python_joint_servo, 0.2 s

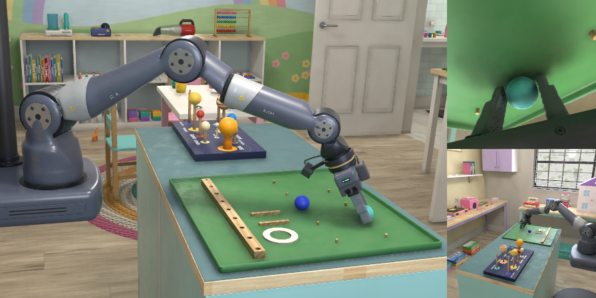R joints 26 71 36 0 44 0, 738 -334 23, 43 -21 -88, 44 90 0, 41. Torso joints 447. Base. Camera 104 -1400 523, 26 92 -29, 97 -26 3
arm.servo_j([0.458, 1.245, 0.623, 0.000, 0.773, -0.004])
arm.gripper.move(0.041)
torso.move(0.447)
base.move(0.000, 0.000, 0.000)

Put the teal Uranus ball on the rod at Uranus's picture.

arm.servo_j([0.459, 1.243, 0.629, 0.005, 0.768, -0.006])
arm.gripper.move(0.005)
